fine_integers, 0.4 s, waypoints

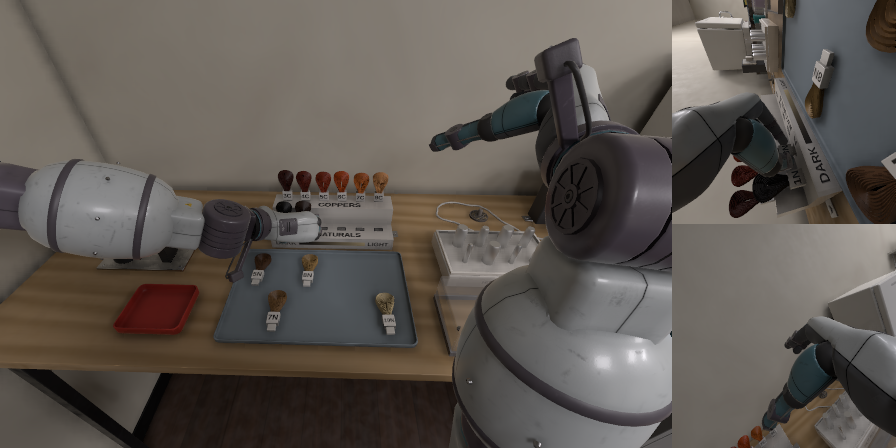R 672 24 402, 62 68 -39, 79 -52 33, 119, tips 21 -14 152, 30 130 154, 6 130 155. L 726 354 60, 77 34 -54, -42 91 -4, 8, tips 22 -38 154, 23 -78 156, 9 -55 83. Camera 226 35 541, 71 32 -63, 42 -91 0
67206,2419,40183,-20014,-13700,-15600,11900,2130,-1357,15191,2995,12958,15361,574,13026,15452,72573,35369,6042,-4871,20972,2168,785,2224,-3840,15361,2320,-7829,15560,906,-5501,8266

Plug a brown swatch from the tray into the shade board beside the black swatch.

67251,2486,40156,-20016,-13704,-15594,11900,2124,-1353,15192,2996,12954,15362,572,13022,15453,72654,35478,5039,-4825,21211,2203,0,2357,-4697,15162,2423,-6828,15241,907,-5499,7986
